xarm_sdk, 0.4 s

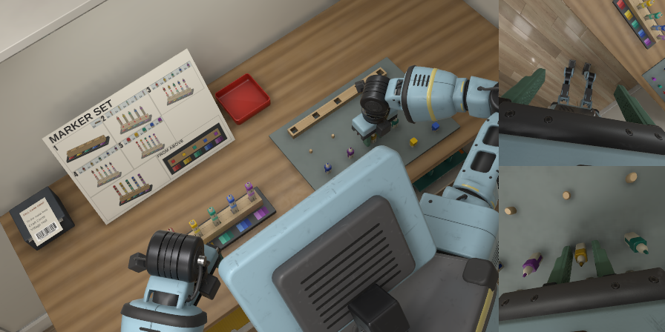R 324 -575 26, 0 -1 -100, -50 -87 0, 32. L 423 54 423, 0 0 -100, 0 -100 0, 110. Base. Camera 92 228 1481, 30 -36 -88, -89 -43 -13
right.set_servo_cartesian([324.2, -575.1, 25.6, 179.8, -0.2, -29.7])
right.set_gripper_position(244)
left.set_servo_cartesian([422.7, 54.0, 423.1, 180.0, -0.1, 0.0])
left.set_gripper_position(850)
base.move(0.0, 0.0, 0.0)

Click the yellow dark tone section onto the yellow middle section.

right.set_gripper_position(0)
left.set_servo_cartesian([422.7, 54.1, 423.1, 180.0, -0.1, 0.0])
